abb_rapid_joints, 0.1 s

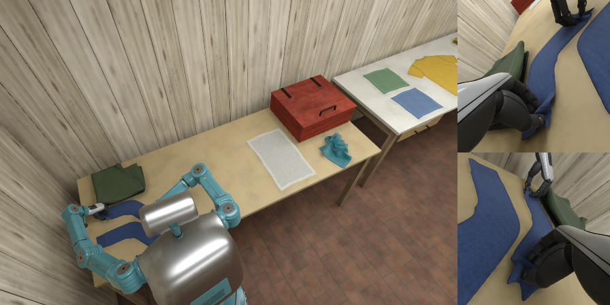R joints 93 9 -105 104 40 -68 83, 465 74 815, 0 1 -100, 90 45 0, 19, tips 15 27 124, 21 61 125, 4 61 125. L joints 70 31 -36 45 81 -81 -72, 631 297 816, 0 0 -100, -34 94 0, 13, tips 15 -33 124, 21 -61 125, 4 -62 125. Torso joints 233. Base. Camera -403 37 2299, 53 -32 -78, -55 -83 -4
T_ROB_R: MoveAbsJ [92.9,8.5,-104.6,103.6,40.4,-67.7,83.2], vmax, fine, tool0;
T_ROB_R: g_MoveTo 18.8;
T_ROB_R: Set_thumb [15.3,27.5,124.1];
T_ROB_R: Set_index [21.0,61.2,124.9];
T_ROB_R: Set_middle [4.1,61.4,124.7];
T_ROB_L: MoveAbsJ [70.2,30.6,-36.2,44.7,80.9,-81.2,-71.7], vmax, fine, tool0;
T_ROB_L: g_MoveTo 13.0;
T_ROB_L: Set_thumb [14.8,-33.1,124.3];
T_ROB_L: Set_index [21.2,-60.6,125.3];
T_ROB_L: Set_middle [4.1,-61.6,125.1];
Set_torso [232.6];
Set_base [0.0,0.0,0.0];

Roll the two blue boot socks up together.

T_ROB_R: MoveAbsJ [92.8,8.3,-104.7,102.7,40.6,-67.3,82.8], vmax, fine, tool0;
T_ROB_R: g_MoveTo 11.6;
T_ROB_R: Set_thumb [15.3,31.5,124.1];
T_ROB_R: Set_index [21.0,57.2,124.9];
T_ROB_R: Set_middle [4.1,57.4,124.7];
T_ROB_L: MoveAbsJ [70.4,30.0,-36.3,43.8,80.7,-80.9,-72.1], vmax, fine, tool0;
T_ROB_L: g_MoveTo 5.0;
T_ROB_L: Set_thumb [14.8,-36.7,124.5];
T_ROB_L: Set_index [21.2,-55.6,125.3];
T_ROB_L: Set_middle [4.1,-56.6,125.1];
Set_base [0.1,0.1,0.0];
